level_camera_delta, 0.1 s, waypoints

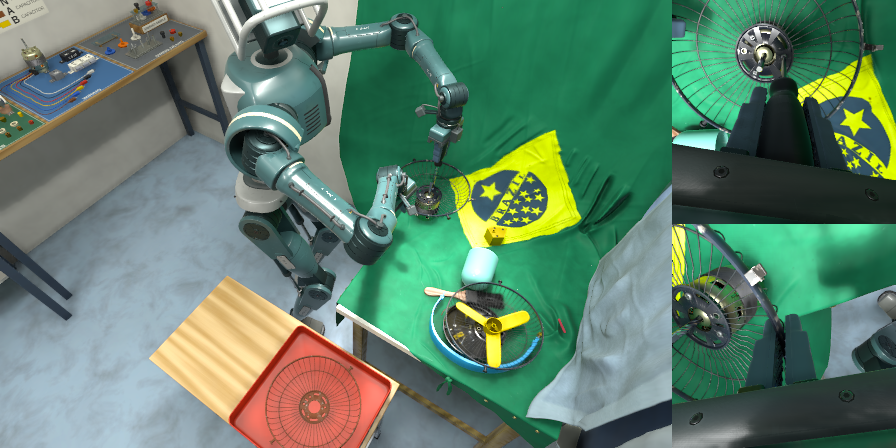R 183 973 831, 31 92 25, -71 40 -58, 5. L 291 845 932, -1 100 -1, 68 1 74, 29. Base. Camera 1820, -3 78 62, 100 4 0

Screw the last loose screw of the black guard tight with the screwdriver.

R500500500501499499495 L500502500500500500471 B500500500
